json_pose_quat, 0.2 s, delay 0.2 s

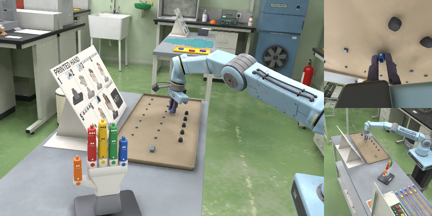R 623 -481 927, 15 0 -99, -61 78 -9, 15. Base. Camera 457 792 1430, 15 -92 -37, -98 -19 7
{"arm": {"position": [0.623, -0.481, 0.927], "rotation": [0.072, -0.328, 0.941, -0.025], "gripper": 0.015}, "base": [0.000, 0.000, 0.000]}

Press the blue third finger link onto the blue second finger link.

{"arm": {"position": [0.625, -0.414, 0.959], "rotation": [0.061, -0.414, 0.908, -0.027], "gripper": 0.000}}
